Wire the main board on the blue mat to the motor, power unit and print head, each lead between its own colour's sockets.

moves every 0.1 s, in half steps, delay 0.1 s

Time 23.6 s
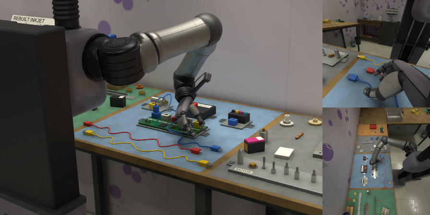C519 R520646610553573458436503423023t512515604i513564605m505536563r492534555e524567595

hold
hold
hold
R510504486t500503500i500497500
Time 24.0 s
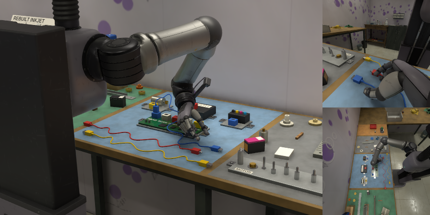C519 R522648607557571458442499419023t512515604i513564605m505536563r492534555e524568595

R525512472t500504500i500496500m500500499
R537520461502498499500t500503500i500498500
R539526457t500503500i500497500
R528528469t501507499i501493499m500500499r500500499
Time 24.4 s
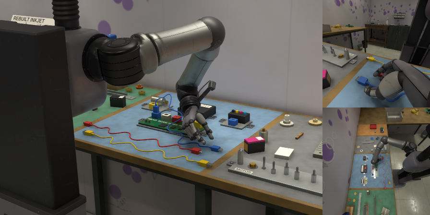C519 R527651603557571459442500418018t513518604i513561605m505536562r492534555e526569593

R514524482500500500500t500501500i500498500m500500501r500500501
R506518494t500505499i500495499m500500499r500500499
Rt499502501i499498501m500500501r500500501
hold
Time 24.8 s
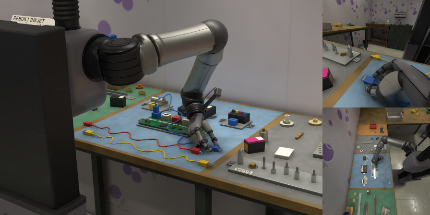C519 R530655599558571459442500418011t513523604i513556605m505536561r492534555e527570591

R497500499t499502501i500497501
Rt499504500i500495500
Rt500506500i501493500
Rt500506500i501493500
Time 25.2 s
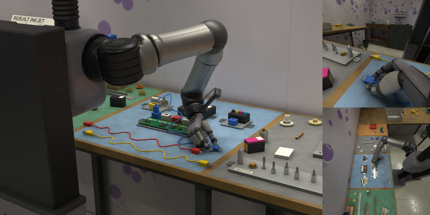C519 R530655599558571459442500418008t513525605i513554606m505536562r492534556e527570591

Rt500504498i501494498
Rt500509497i501491496m500500498r500500498
Rt500513496i502487495m500500497
Rt500513496r500500497
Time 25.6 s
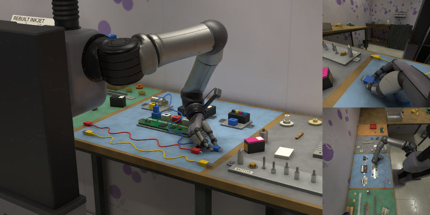C519 R530655599558571459442500418006t514526605i513552606m505536561r492534555e527571591

Rm500500497
R498490501r500500498
R499480503503504501500
R505460511513510502500t500510497i501490497m500500497r500500498e515472472
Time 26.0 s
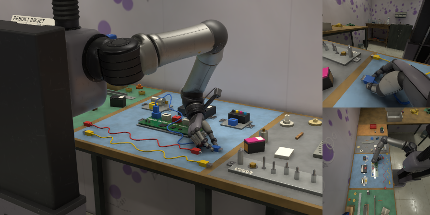C519 R530654600558571459442500418005t513526605i514552606m505536558r492534552e527570591

R509446522524518504500t500506498i500493498r500500498
R517436534538526507500t501505498i500494498
R520434544547534508500m500501499r500501499
R523436549553538509500t501506499m500501500
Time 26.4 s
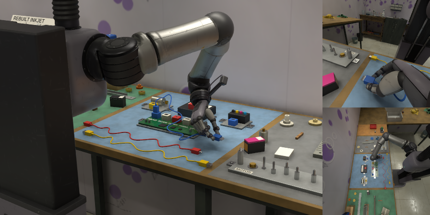C519 R532646604551579465433510426006t513525604i513552606m505536555r492534550e530564585

R524438551555540508500
R524444551556542510500
R523450549556542510500
R523458549556542510500
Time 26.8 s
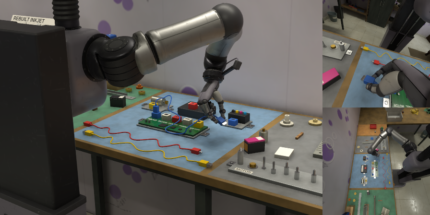C519 R536636613539590482417526451007t513525605i513552605m505537555r492535550e534557572

R523464549556540510500
R522472550557540509500
R522480550557540509500
R522490550556542510500
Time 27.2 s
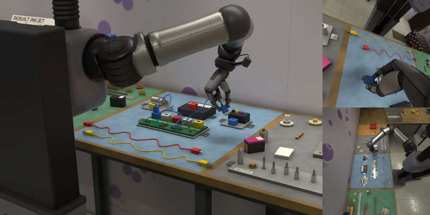C519 R540630623532595505407532483007t513525605i513552605m505537555r492535550e537557560

R523496549556542510500
R523506549556540510500t501507498e510542444
R522512550557540509500t501508498i501493498e508542448
R521518548557540509500t501509497i501492497m500500499r500501499e506542456
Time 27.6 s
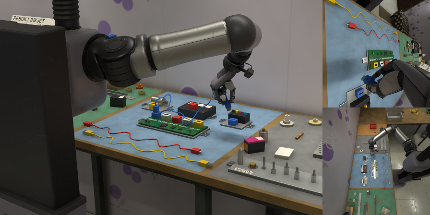C519 R544630632530591529405526517007t513526605i513552606m505537555r492535550e539561551

R519522549557540509500t501510497i502490497e503544460
R519528549555540508500t501511497i502489497m500500498r500501498
R517534546550538509500t501512496i502488496
R514538538542530507500
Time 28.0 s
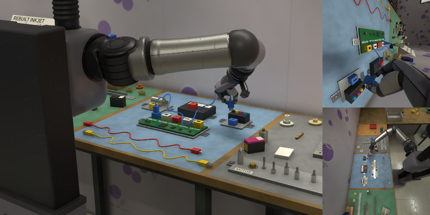C519 R548634642535580550412510546006t513526604i513552606m505537554r492536548e540569544

R510540527531522504500t501512497
R505534516517512501500
R501524506507506500500t500508498i501491498
R498512501t500505499i501494499
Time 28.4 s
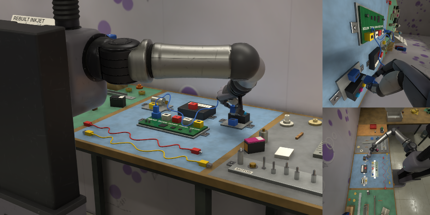C519 R551640646539572558418499557006t513526605i513551605m505537553r492536547e540577543

Rm500500501r500500501
Rt500506499i501493498m500500502r500499502
Rt500507498
hold
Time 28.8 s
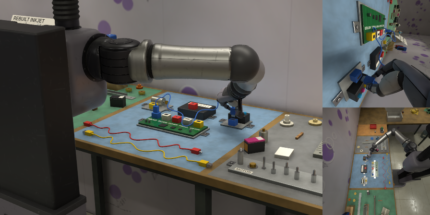C519 R550641646540571558418498558007t513525605i513552606m505537555r492535549e540578543

R496500500
R497506502504502502500
R497510502505502504500m500500501r500500501
R498514501m500500502
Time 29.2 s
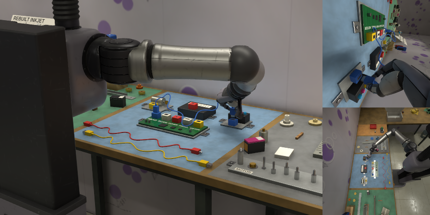C519 R550642647539571558419497558007t513526605i513552606m505537555r492535549e540578543

R498512501499500503500
R498506501489500509500
R499500503479500515500
R500498504470500521500
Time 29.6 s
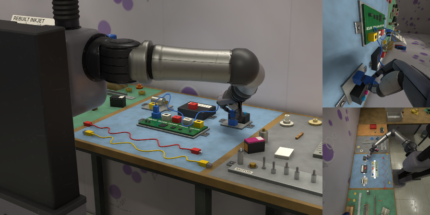C519 R550644647537574557419495558006t512526604i513552606m505537557r492535550e540580544

R503498505467500523500
R502498503465500524500
R500498504465500524500
R500498504465500524500
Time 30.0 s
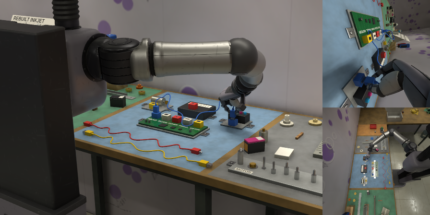C519 R550644647525587541419496559006t511526604i513552606m505537557r492535550e541575551

R500498504465500524500t502506499
R500500504465500524500
R500500504465500524500
R500500504465500524500t502507498
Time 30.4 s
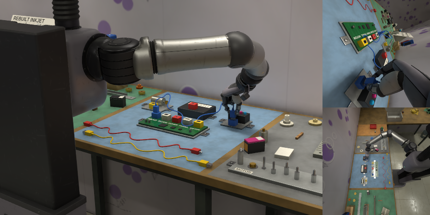C519 R550644647512597522420496560007t511525605i513552606m505537557r492535550e540573561

R500500504469500522500t502508498i501492498m500500499
R499500503479500515500t502509498i501491497r500500499
R498500501488500507500i501490497m500500498
Rt502510498i502489497m500500498r500501498
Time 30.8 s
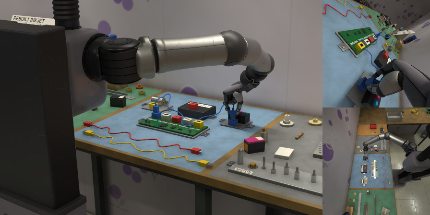C519 R551644647500600506420497561006t511526605i513551606m505537556r492535550e537575572

Rm500500498
Rm500500498r500501498
Rt503511497
R497502499502502499500t503514496i502487496
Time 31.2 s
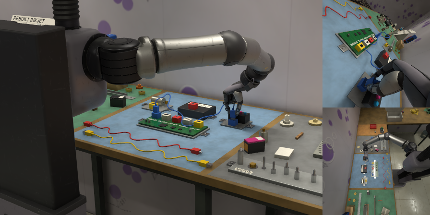C519 R551644647500600504420497560006t510525605i513551606m506537554r492536548e537575574

R498502497510508501500t504522492i503480491
R498504497515514502500t505527489i505474488
R497506495515516502500t505527489i502474487
R498510497509512504500
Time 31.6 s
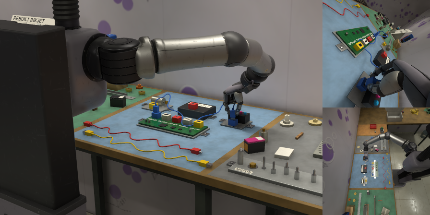C519 R551644647500600510424493564005t509526604i516550606m506537553r492536547e538575571

R500512500507512503500t506527489
R501516502505510504500
R498518501501504502500
R498520501499496498500
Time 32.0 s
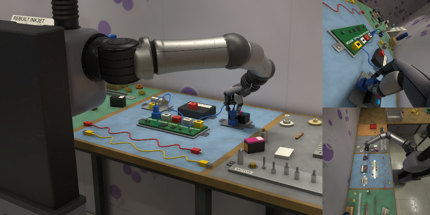C519 R551645647498599514428489569005t509526604i514550605m506537553r492536547e539575567

R497522502497490495500
R497522502
R498524501500502500500
R500522500504512507500
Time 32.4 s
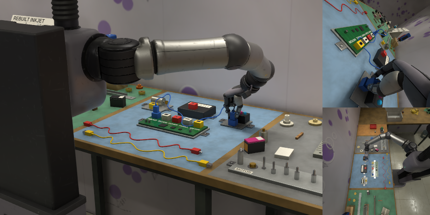C519 R550646647500599513426491566005t510526605i514550605m506537553r492536547e538576568

R501522502
R500522504499504503500
R500522504497496499500
hold
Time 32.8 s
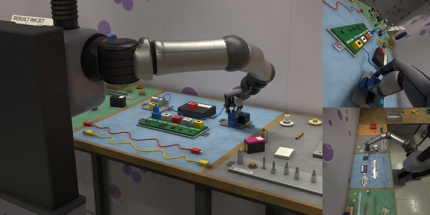C519 R550647647498599515430488570005t509526604i514550605m506537553r492536547e539577567

R499522503
hold
R499522503500498500500
hold
hold
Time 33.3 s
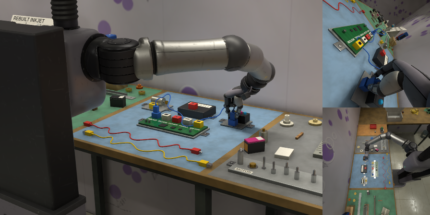C519 R550647647498599515428489569005t509526604i514550605m506537553r492536547e539577567

R499512503
R498504501i504475488
R499502503t506519493i503483492m500500502r500499501
Rt504503498i500499498m500500504r500499504
Rt503492500i498510500m500499508r500497506
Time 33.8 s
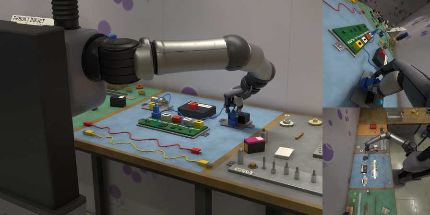C519 R551646647498599514428489568005t509526604i515550606m506537554r492536547e539576567

R496504500t502491500i497512500m500499507r500498506
Rt502491500i497511500m500500507r500499505
Rt501496500i499504500m499501506
hold
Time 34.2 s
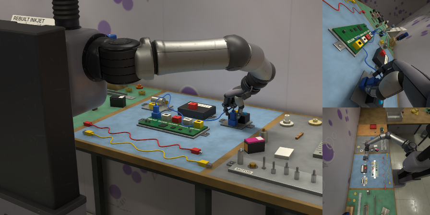C519 R551647647498599514428489568018t512518604i513562605m506536561r492533554e539577567

R496500500t500499500i500501500
R494494499
R490486495500500500500t500498500
R479472489500502500500
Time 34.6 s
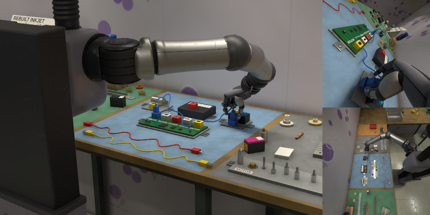C519 R550646647498599514428489568021t513516604i513564605m505536563r492533556e539576567

R465458486499506503500
R440448490497516511500m501500500
R412446496496526519500m500500498
R382452503494538528500e502466450
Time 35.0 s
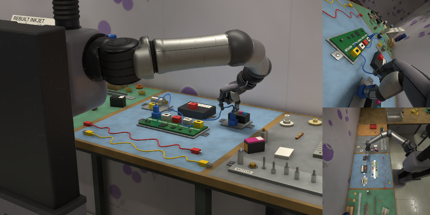C519 R545641645496599514431487571023t513515604i513564605m505537565r492533556e540571561

R362456508492546533500m500500498e499466461
R349462511493552538500e496460474
R345468512492554540500e491448496
R340478512492554540500
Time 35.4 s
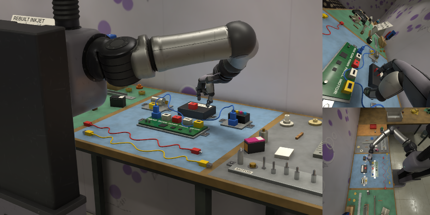C519 R523633646482598512454481587023t513515604i512564605m505537563r492533556e540565554

R338490512492554540500
R339502510492554540500
R344514510492556540500
R348528510492556540500e467494610
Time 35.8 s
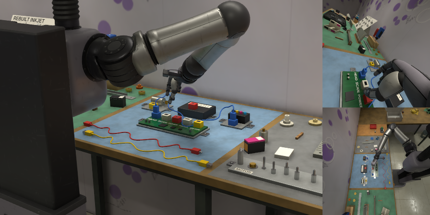C519 R495630648464592517489478597023t513515604i512564605m505537562r492533556e536553562

R350540509493554538500
R350548509493552538500
R351554510493552538500
R355558510493550535500
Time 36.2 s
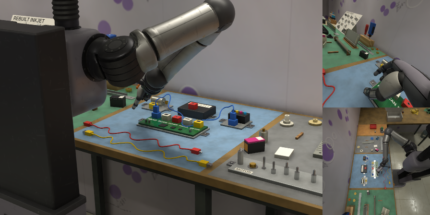C519 R468636650450583526525485596023t513515604i512564605m505537562r492533556e529555582

R366558508494546532500
R393546506495536526500
R424534503497526518500
R459518502499516510500
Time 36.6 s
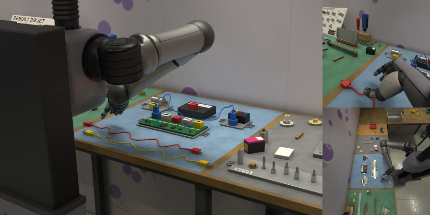C519 R445646651443573537552497585023t513515604i512564605m505537562r492533556e518574602

hold
hold
hold
hold
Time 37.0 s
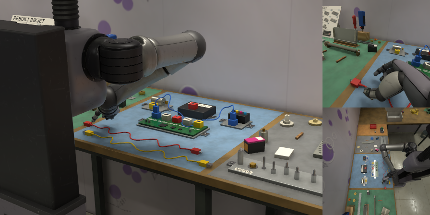C519 R440648652443571541558500581023t513515604i512564605m505537562r492533556e514580605

hold
R482506509t500502500i500498500
R466514517t500506499i501494499m500500499r500501498
R452522525t500501500i500499500m500499500r500501500
R450528526t500504500i500496500m500500499r500500499
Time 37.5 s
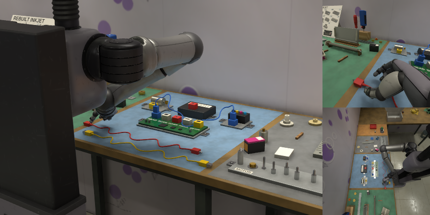C519 R436650653443571541558500581018t513518604i513560605m505537562r492534555e512581607

R463528520t500500501i500500501m500500501r500500501
R477524512t500503500i500497500m500501500r500499500
R492516505t500502500i500497500m500500501r500500501
R497510502t500504500i500495500
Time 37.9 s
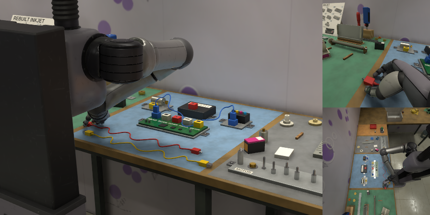C519 R430654657443571541558500581016t513519604i513559605m505537562r492534555e505586611

R500504500i500495500
Rt500503500i500495500
Rt499504500i500494500
Ri500494500
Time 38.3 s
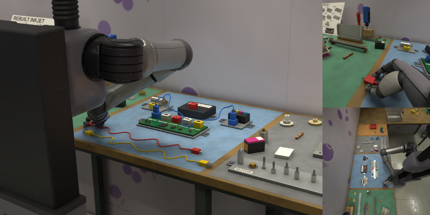C519 R430655657443571541558500581010t513523604i513554606m505536563r492534556e505587611

Rt499504500i500494500
Rt500502500i501496499
Rt500506498i501492497m500500498r500500498
Rt501510497i502488496m500500497
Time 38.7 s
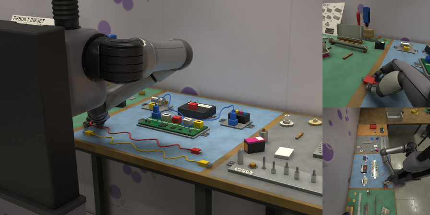C519 R431655657443571541558500581007t513524605i513551606m505536562r492534556e505587611

Rt500511497i501488496r500500497
Rt500512497i502488496m500500497
R500492500r500500498
R504482500500498496500m500500497r500500498
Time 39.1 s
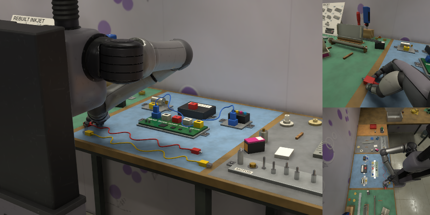C519 R430655657443571541558500581006t513525604i513550606m505537559r492534553e505587611

R516466499502492487500t500510497i501490496r500500498e516466495
R532454499504484476500t500507498i500493498m500500497r500500498
R553450498507474462500t501506499i501495499r500501498
R568450495508466453500
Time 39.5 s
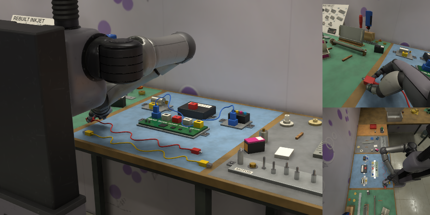C519 R434649657447575539553494585007t513524604i513551606m505537556r492534550e507582610

R577454495509462447500i501494498
R580456495510460444500m500500501
R580460495510460444500
R580462495509460443500
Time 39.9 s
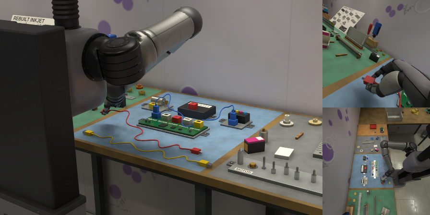C519 R448642656464587534528475593007t513524605i513551606m505537555r492535549e512563606

R580468495509460443500
R580472495509460443500
R578476494509460443500
R578480494509462443500r500500501
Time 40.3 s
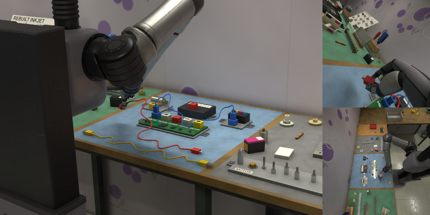C519 R463637655488593533494466594007t513524605i513551606m505537556r492535549e512547599

R578484494510462444500
R578490494508462445500
R580494493507460444500
R580498493509460443500
